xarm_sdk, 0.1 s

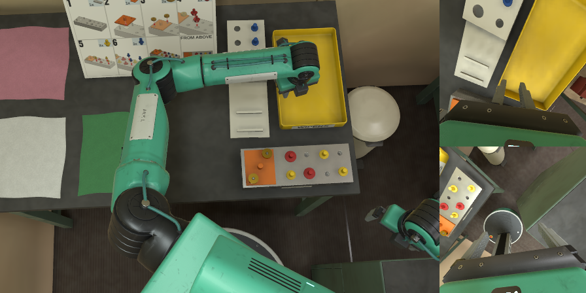R 398 -215 1094, 0 0 -100, 0 -100 0, 110. L 620 184 961, 0 -1 -100, 79 -62 0, 29. Base. Camera 88 72 2221, 21 15 -97, 57 -82 0
right.set_servo_cartesian([398.2, -215.4, 1094.5, -180.0, 0.1, 0.0])
right.set_gripper_position(850)
left.set_servo_cartesian([619.6, 184.3, 960.6, 179.9, 0.4, 51.9])
left.set_gripper_position(220)
base.move(0.0, 0.0, 0.0)

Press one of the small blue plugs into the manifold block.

right.set_servo_cartesian([398.2, -215.4, 1094.2, -180.0, 0.1, 0.0])
left.set_servo_cartesian([640.2, 227.7, 958.4, 180.0, 0.2, 52.7])
base.move(0.1, 0.1, 0.0)
